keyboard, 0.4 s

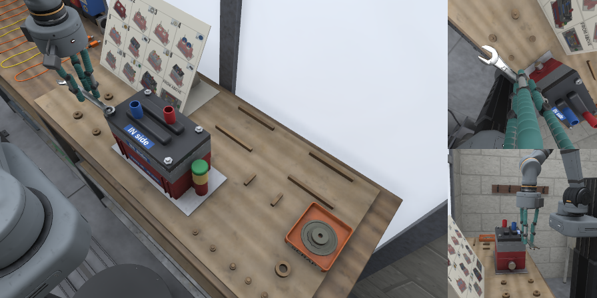R -332 520 550, 0 100 1, 63 -1 77, 27. Base. Camera 1560, 2 81 59, 100 -2 0

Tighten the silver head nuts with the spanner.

> d13 f1 w12 e11 x26
